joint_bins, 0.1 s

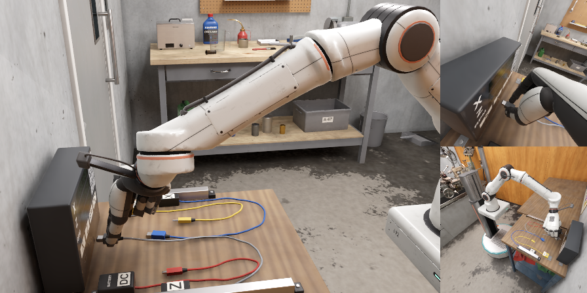R joints -6 42 76 -68 67 109, 817 -61 61, 35 -1 -94, 3 -100 2, 3, tips 22 48 177, 24 81 179, 9 64 89, -15 61 79, -31 59 72. Torso joints 505. Base. Camera 709 646 547, -14 -91 -40, -99 15 0

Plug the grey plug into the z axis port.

129 128 127 129 126 122 0 128 128 128 128 128 128 128 128 128 128 128 128 128 128 128 128 128 128 128
